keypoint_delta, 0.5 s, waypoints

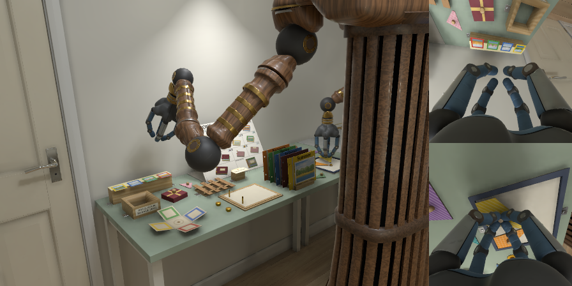R 602 607 1840, 1 100 -2, -41 -2 -91, 8, tips 0 -13 178, 14 1 178, 0 15 178, -14 0 178. L -256 346 1415, -46 85 27, 0 31 -95, 24, tips 0 22 179, 22 0 179, 0 -22 179, -21 0 179. Camera 646, -1 27 96, 100 5 0

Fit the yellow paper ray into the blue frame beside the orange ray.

R501510500496499493503499508t501513492i479500488m500481488r519498488 L500500500500501496500498504t500500501i500500500m500500501r500500500
